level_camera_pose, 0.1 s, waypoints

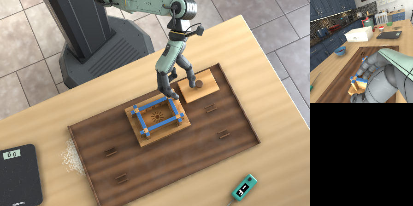R 92 1161 366, 44 63 -64, -84 4 -54, 50, tips 19 21 149, 31 90 150, 9 90 150, -13 48 79. Base. Camera 1315, 0 96 26, 100 0 0
R523790341544563436416504446050t500500500i500500500m500500500r500500500 B500500500

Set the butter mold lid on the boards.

R537796355543572445421500439050t500501500r500500501
